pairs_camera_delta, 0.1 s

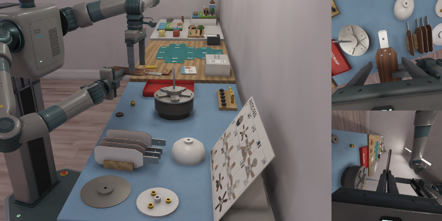R -193 -170 1489, 31 -41 86, -1 -90 -43, 5. L -127 -197 1481, 1 90 43, -31 41 -85, 109. Base. Camera 771, -1 -90 -43

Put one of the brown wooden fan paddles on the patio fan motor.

R: position x=+0 y=+0 z=+0 rotation rx=+0.1 ry=+0.1 rz=-0.2 grip=-5 | L: position x=+0 y=+23 z=+10 rotation rx=-0.2 ry=+0.2 rz=-0.4 | base forward=+0 left=+0 turn_left=+0.0
